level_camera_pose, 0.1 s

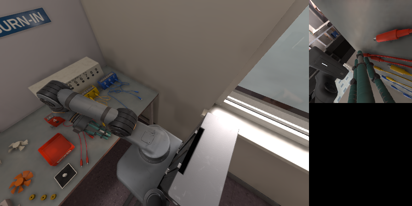R -305 700 236, 76 57 -29, -54 82 20, 24. Base. Camera 728, 0 82 58, 100 0 0
R424675309576557471446582520024 B500500500

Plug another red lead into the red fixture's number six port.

R423676309576558471446582520024
